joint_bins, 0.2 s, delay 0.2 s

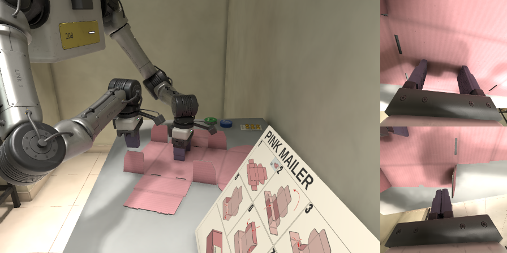R joints 30 35 -76 131 39 -95 79, 268 -83 94, 1 11 -99, 9 -99 -11, 0. L joints 27 15 -59 95 33 -98 57, 397 34 16, -5 0 -100, -4 -100 0, 66. Torso joints 424. Base. Camera 616 -825 483, -20 90 -38, 98 22 0

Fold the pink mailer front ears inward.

137 131 113 136 123 132 88 14 128 128 128 128 128 128 128 178 128 128 128 128
